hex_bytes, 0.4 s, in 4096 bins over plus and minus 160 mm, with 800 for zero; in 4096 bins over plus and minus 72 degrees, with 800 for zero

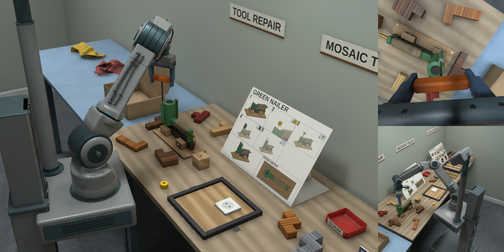R -112 717 1713, 0 100 -1, -89 0 45, 83. Base. Camera 980, 0 48 88, 100 0 0

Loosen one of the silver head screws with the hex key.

80281278C7FE7FBA66560800800800
